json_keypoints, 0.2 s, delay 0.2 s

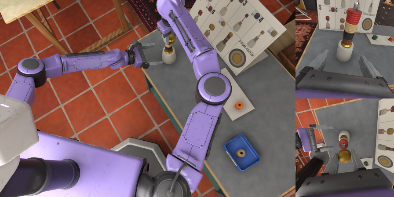R 635 -117 222, 0 0 -100, 72 -69 0, 39. L 615 -44 83, 50 -73 -47, -83 -56 -1, 94. Base. Camera 131 -242 1070, 25 17 -95, 25 -96 -11
{"right": {"points": [635.3, -117.6, 342.1, 613.5, -96.9, 222.2, 656.4, -137.8, 222.0]}, "left": {"points": [555.0, 43.6, 139.0, 567.6, -76.0, 82.5, 661.9, -12.0, 83.2]}, "base": [0.0, 0.0, 0.000]}

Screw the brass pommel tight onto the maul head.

{"right": {"points": [635.2, -117.6, 342.8, 617.0, -100.4, 222.9, 652.7, -134.3, 222.7]}, "left": {"points": [574.5, 14.7, 120.1, 585.6, -105.1, 63.8, 680.4, -41.9, 63.4]}, "base": [-0.1, 0.0, 0.000]}
